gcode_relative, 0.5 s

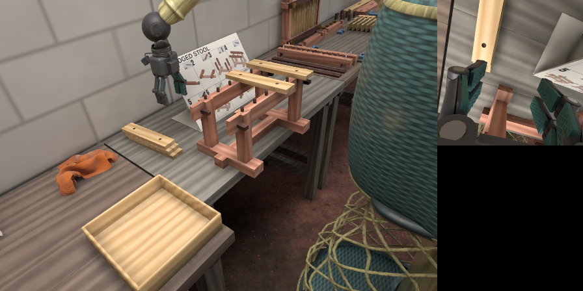R 767 135 997, -2 -1 -100, -3 -100 1, 76. Base. Camera 37 747 1438, 54 -61 -59, -79 -60 -10

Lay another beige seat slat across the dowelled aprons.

G91 G1 X79.6 Y60.3 Z-84.9 A-0.1 B0.0 C1.5 S75.6
